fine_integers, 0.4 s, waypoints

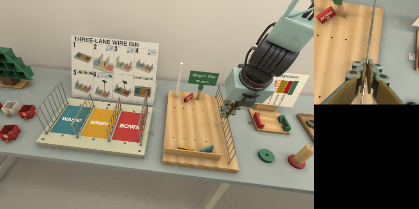R 612 -132 78, 24 -22 -95, -67 -74 0, 2. Camera 373 439 603, 57 -46 -68, -59 -80 6
61151,-13156,7754,27848,-10736,4600,250

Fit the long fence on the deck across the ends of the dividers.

61155,-13176,23074,28116,-10233,4659,6
